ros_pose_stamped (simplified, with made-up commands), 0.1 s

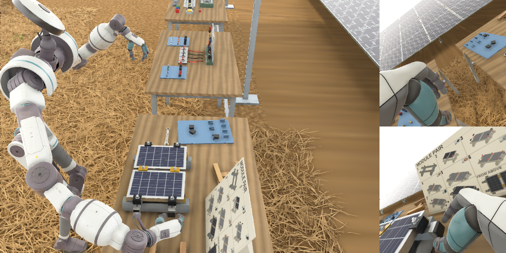R 731 -608 70, 3 90 -44, 100 -3 2, 24, tips 21 27 154, 22 89 155, 8 54 92. L 444 524 291, 0 1 -100, -100 0 0, 40, tips 21 -28 153, 33 -89 155, 9 -88 155. Base. Camera 801 -1632 1232, 0 83 -56, 100 2 2
right_pose: {position: {x: 0.7307, y: -0.6077, z: 0.0700}, orientation: {x: -0.605, y: -0.596, z: -0.383, w: 0.364}}
right_gripper: {position: 0.0239}
right_thumb: {thumb_x: 0.0214, thumb_y: 0.0271, thumb_z: 0.1536}
right_index: {index_x: 0.0221, index_y: 0.0887, index_z: 0.1551}
right_middle: {middle_x: 0.0083, middle_y: 0.0542, middle_z: 0.0923}
left_pose: {position: {x: 0.4443, y: 0.5240, z: 0.2905}, orientation: {x: -0.706, y: 0.708, z: 0.000, w: 0.004}}
left_gripper: {position: 0.0399}
left_thumb: {thumb_x: 0.0210, thumb_y: -0.0281, thumb_z: 0.1532}
left_index: {index_x: 0.0334, index_y: -0.0888, index_z: 0.1547}
left_middle: {middle_x: 0.0086, middle_y: -0.0881, middle_z: 0.1547}
base: {forward: 0.0000, left: 0.0000, turn_left: 0.000}

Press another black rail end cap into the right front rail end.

right_pose: {position: {x: 0.7313, y: -0.6209, z: 0.0760}, orientation: {x: -0.605, y: -0.595, z: -0.383, w: 0.364}}
right_gripper: {position: 0.0235}
right_thumb: {thumb_x: 0.0215, thumb_y: 0.0264, thumb_z: 0.1535}
right_index: {index_x: 0.0221, index_y: 0.0885, index_z: 0.1548}
right_middle: {middle_x: 0.0080, middle_y: 0.0545, middle_z: 0.0918}
left_pose: {position: {x: 0.4446, y: 0.5236, z: 0.2903}, orientation: {x: -0.706, y: 0.708, z: 0.001, w: 0.004}}
left_gripper: {position: 0.0397}
left_thumb: {thumb_x: 0.0211, thumb_y: -0.0282, thumb_z: 0.1532}
left_index: {index_x: 0.0334, index_y: -0.0890, index_z: 0.1548}
base: {forward: 0.0001, left: 0.0000, turn_left: 0.000}
